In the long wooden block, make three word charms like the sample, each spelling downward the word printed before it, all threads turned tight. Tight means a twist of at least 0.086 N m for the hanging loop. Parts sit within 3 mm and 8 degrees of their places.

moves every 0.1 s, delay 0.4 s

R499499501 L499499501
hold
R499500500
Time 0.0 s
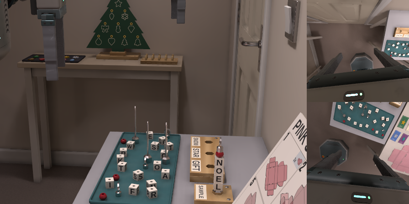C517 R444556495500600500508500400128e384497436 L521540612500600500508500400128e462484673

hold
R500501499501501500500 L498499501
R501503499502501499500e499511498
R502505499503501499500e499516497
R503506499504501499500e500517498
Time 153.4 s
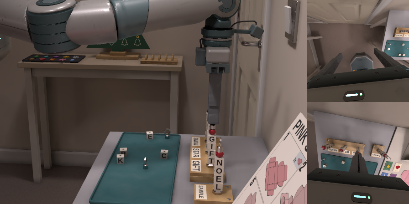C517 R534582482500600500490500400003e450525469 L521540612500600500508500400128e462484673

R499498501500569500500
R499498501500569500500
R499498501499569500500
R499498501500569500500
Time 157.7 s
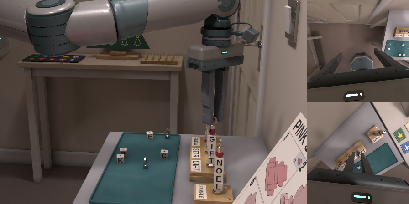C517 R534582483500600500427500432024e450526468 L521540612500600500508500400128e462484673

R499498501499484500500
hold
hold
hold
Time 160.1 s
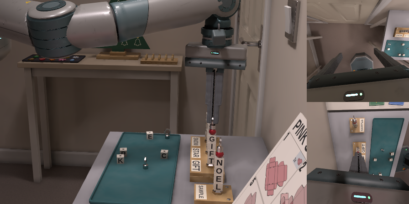C517 R534582482500600500406500535003e450527469 L521540612500600500508500400128e462484673

R498499501499564500500
R498499501500545499500
R499498501500524499500
R499498501500509500500
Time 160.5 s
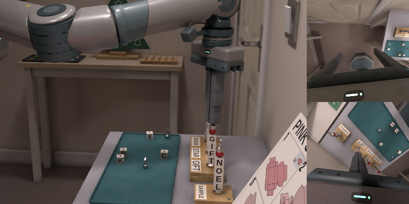C517 R534582482500600500459500591003e451529469 L521540612500600500508500400128e462484673

hold
hold
R499498501500500500521
hold
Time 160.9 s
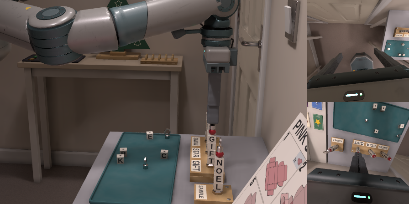C517 R534582482500600500506500600003e450530469 L520540612500600500508500400128e462484673

hold
hold
hold
R498499501500485499500
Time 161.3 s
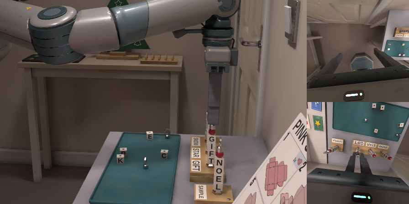C517 R534582483500600500508500600024e451530470 L521540612500600500508500400128e462484673

R498499501500463499500
R498499501500442500500
R499498501500431500500
R499498501500427500500
R499498501500426500500
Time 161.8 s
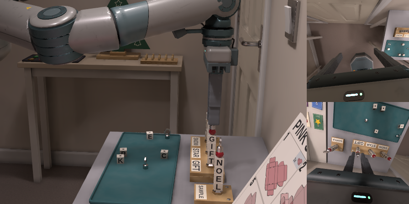C517 R534582483500600500500500600024e451530470 L521540612500600500508500400128e462484673

R498499501500426500500
R499498501500427500500
R499498501500427500500
R499498501500427500500
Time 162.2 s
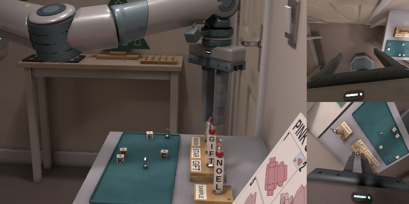C517 R534582483500600500431500573024e451529469 L521540612500600500508500400128e462484673

R498499501500426500500
R498499501500426500500
R498499501500426500500
R499498501500427500500
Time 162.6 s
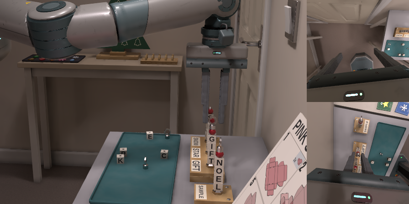C517 R534582482500600500400500498024e450527469 L520540612500600500508500400128e462484673

R499498501500435500500
R499498501500448500500
R499498501500465500500
R499499501500479500500
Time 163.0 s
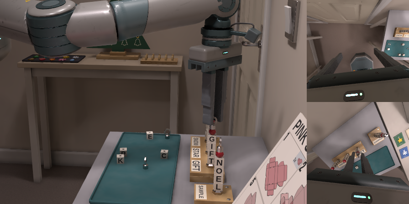C517 R534582482500600500435500424024e450526469 L520540612500600500508500400128e462484673

R498499501500489500500
hold
hold
R499498500500500499476
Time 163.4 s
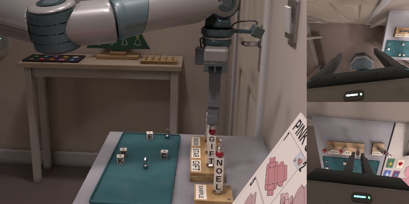C517 R534582483500600500486500401024e450525469 L520540612500600500508500400128e462484673

hold
hold
hold
hold
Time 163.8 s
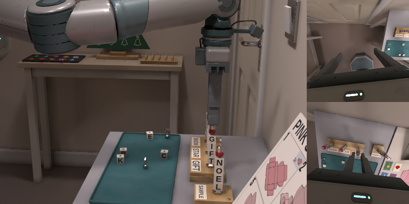C517 R534582483500600500493500400024e450525469 L520540612500600500508500400128e462484673

R499499501499514500500
R498499501499535500500
R498499501500554500500
R498499501500564500500
R499499501500568500500
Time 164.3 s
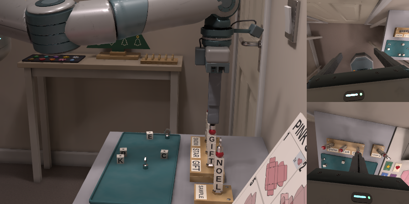C517 R534582482500600500492500400003e450525468 L520540612500600500508500400128e462484673

R499499501500569500500
R499498501500569500500
R499498501500569500500
R499498501500569500500
